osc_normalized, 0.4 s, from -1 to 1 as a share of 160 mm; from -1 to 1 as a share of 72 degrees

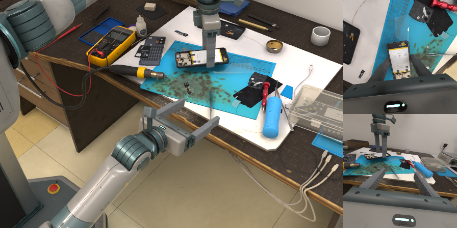R 461 424 84, 1 97 -26, 100 -2 0, 104. L 325 668 59, 0 0 -100, 69 -72 0, 76. Camera 937 -229 921, -46 52 -72, 78 62 -4

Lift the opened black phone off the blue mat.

[0.000, 0.000, 0.000, 0.000, 0.000, 0.000, -0.63, 0.455, -0.287, 0.068, 0.002, -0.005, 0.295, -0.09]
